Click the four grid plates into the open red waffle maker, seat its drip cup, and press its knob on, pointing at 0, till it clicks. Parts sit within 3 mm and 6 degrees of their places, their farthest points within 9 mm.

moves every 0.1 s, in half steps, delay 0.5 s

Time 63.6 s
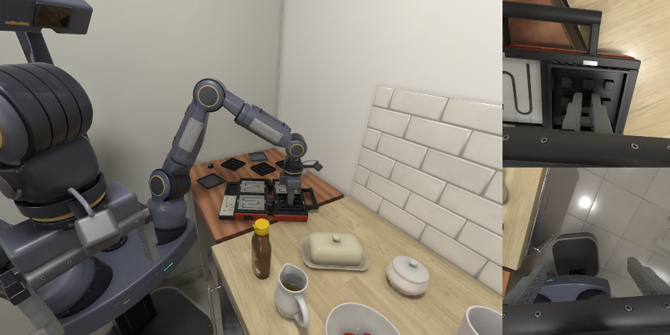C528 R455569294500600500443500418110e379526303 L537630420500600500497500400011e469532424

L498496499500500500505
L498498499
hold
hold
hold
hold
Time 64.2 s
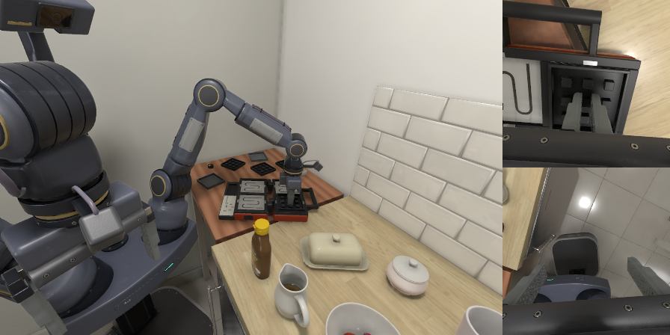C528 R455569294500600500443500418110e379526303 L537630420500600500497500400011e469531425

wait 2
L498480501
L498460507
L503442532501492496500
L507438562502484493500
L510458590502482493500
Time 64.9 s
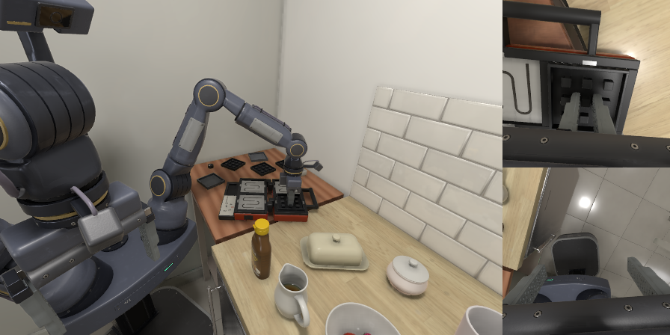C528 R455569294500600500443500418110e379526303 L537630419500600500497500400016e469531425

L512484605502482493500
L514502612502480491500
L513510608502482491500
L513516608502482493500
L514518610502482493500
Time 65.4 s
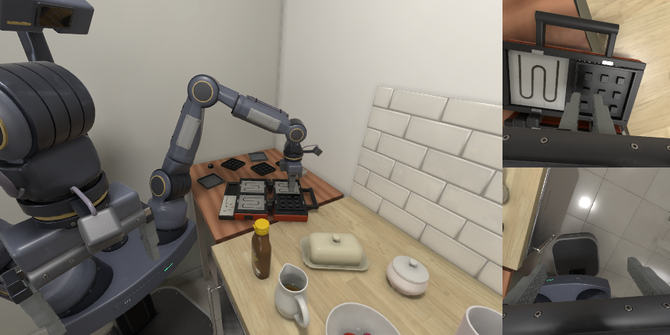C528 R455569294500600500443500418110e379526303 L538618428503600501504501400016e464529428

L514520610502482491500
L514518610504480491500
L513518606504480491500
L513518606502482491500
L513520608502482491500
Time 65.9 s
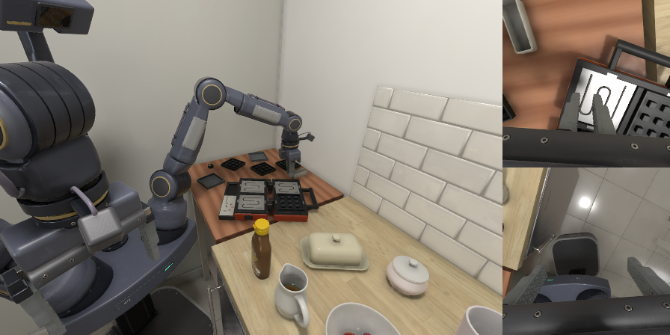C528 R455569294500600500443500418110e379526303 L542620457509600503521501402016e467531432

L513520606502482493500
L513518608504482493500
L512516605504482491500
L510514590502484493500
L507512571502488493500
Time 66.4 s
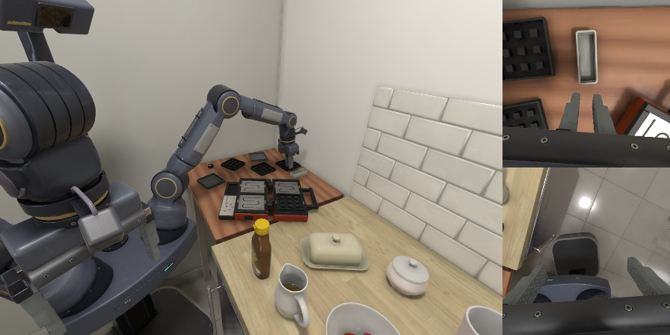C528 R455569294500600500443500418110e379526303 L546625487515599507538501407016e477539438

L502506539501492496500
L499500513
hold
hold
hold
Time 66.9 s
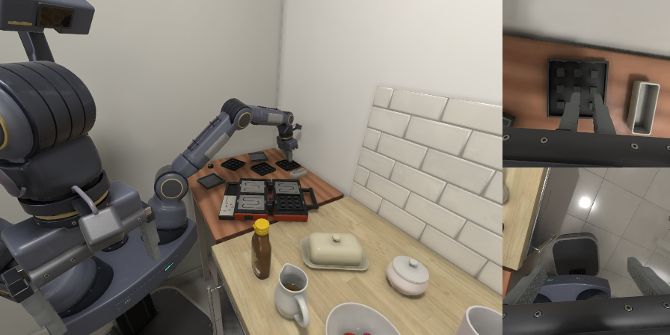C528 R455569294500600500443500418110e379526303 L549631514520597512552500414016e486553450

hold
L498516499
L498536499502500499500
L498540499
L498524499500500500484
L496512499500500500500
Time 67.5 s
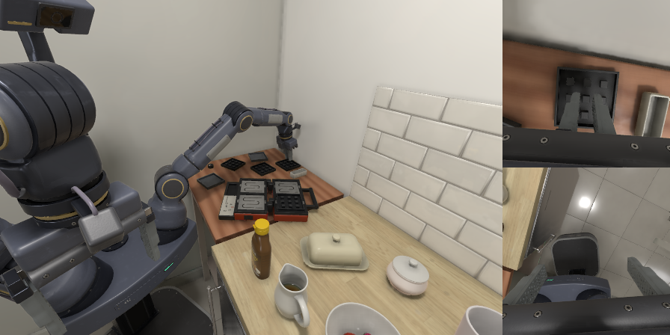C528 R455569294500600500443500418110e379526303 L550631517521597512554499416016e487556452

L496504501
L498500499
hold
hold
hold
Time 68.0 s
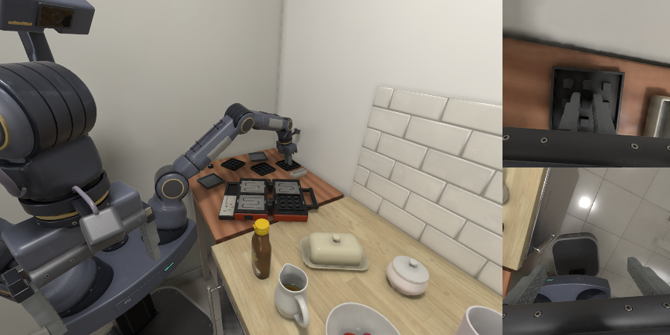C528 R455569294500600500443500418110e379526303 L550639517521597513554500416016e488558453

hold
L497484490
L494470477500502500500
L489454451500510500500
L486448425500518500500
L483452409500524500500
L482460403500526500500
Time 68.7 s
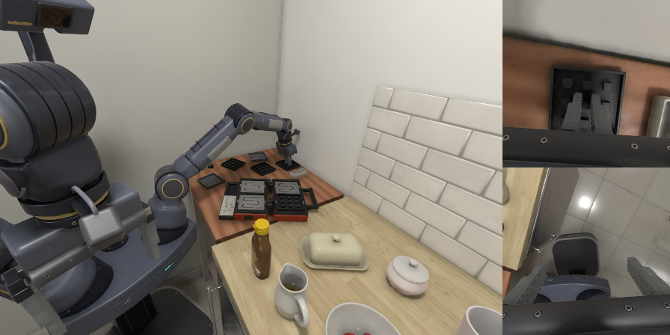C528 R455569294500600500443500418110e379526303 L550639517521597513554500416011e489558453

L480466404500524500500
L482468403500524500500
L481470401500526500500
L481472400498526501500
L481474400498524501500
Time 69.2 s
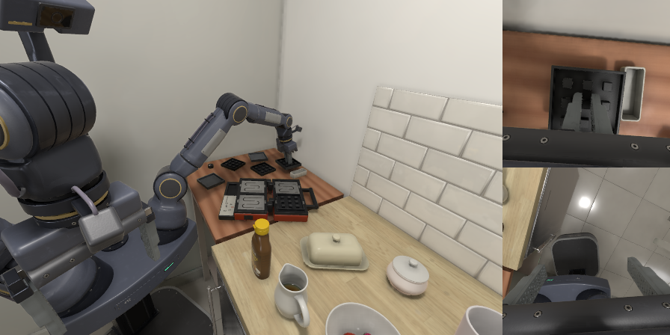C528 R455569294500600500443500418110e379526303 L548629502522597511543500410011e481545445

L481476400500524500500
L483482399500526500500
L482488403500524500500
L485504421498520501500
L488516441498516501500
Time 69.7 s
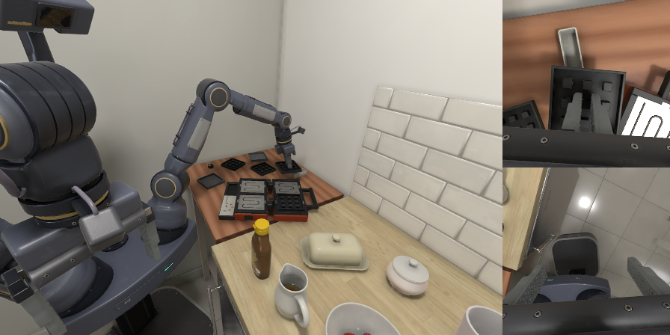C528 R455569294500600500443500418110e379526303 L543622476524597506521501402011e467533437

L493514469500510500500
hold
hold
hold
hold
